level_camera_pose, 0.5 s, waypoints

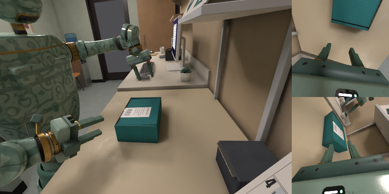R -171 251 361, 63 20 76, 33 -94 -3, 44. L -19 203 693, 25 97 -4, -95 25 18, 58. Base. Camera 364, -4 42 91, 100 9 0
R457563340563520576533406497044 L495551423525597496405525518058 B500500500

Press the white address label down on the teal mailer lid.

R476563358558546567531411534000 L494557395516599498403516516008
